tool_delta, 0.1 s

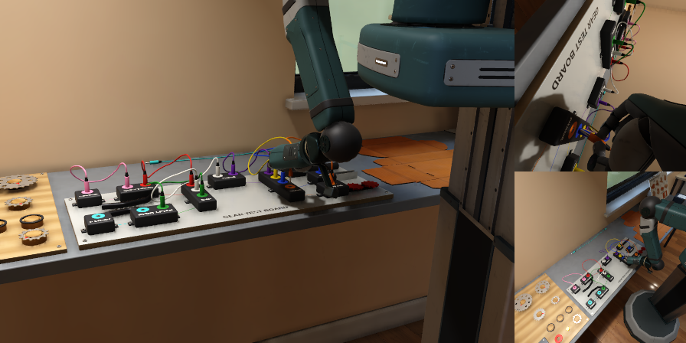R 83 352 1118, 18 51 84, -97 -3 23, 0, tips 16 37 106, 19 54 108, 7 45 62. Base. Camera 426, 1 31 95, 100 -2 0

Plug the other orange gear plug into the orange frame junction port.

R503500505500499501501t502512494i503489492m500500500 B500500500
